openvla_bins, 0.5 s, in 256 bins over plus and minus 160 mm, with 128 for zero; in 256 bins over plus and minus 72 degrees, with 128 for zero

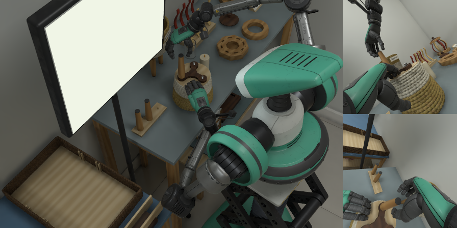R 37 -241 1750, 5 63 78, -100 7 0, 47, tips 15 16 124, 21 78 125, 4 78 126, -13 78 122, -28 81 109. L 113 -86 1837, -14 -17 97, 27 94 20, 78, tips 15 0 124, 20 -94 126, 4 -94 125, -13 -94 121, -28 -95 107. Base. Camera 1506, -4 -62 -78

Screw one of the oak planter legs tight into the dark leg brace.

127 113 108 119 101 140 126 128 128 128 128 128 128 128 128 128 128 128 128 128 128 128 128 128 128 128 128 128 168 128 128 128 128 129 128 128 128 127 128 128 128 128 128 128 128 128 128
